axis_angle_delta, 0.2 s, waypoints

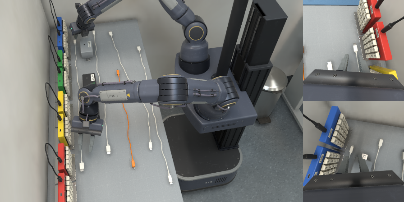R 619 -375 75, 29 -42 -86, -92 -37 -13, 28. L 627 291 75, 24 45 -86, 96 -26 13, 29. Base. Camera 493 912 1123, -12 -60 -79, -98 19 0

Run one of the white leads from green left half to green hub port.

right position: 0.7 -0.2 -0.1; rotation: -0.12 -0.97 0.23 0.5
left position: 0.6 0.1 -0.2; rotation: -0.22 -0.98 0.02 0.4
base: 0.0 0.0 0.0
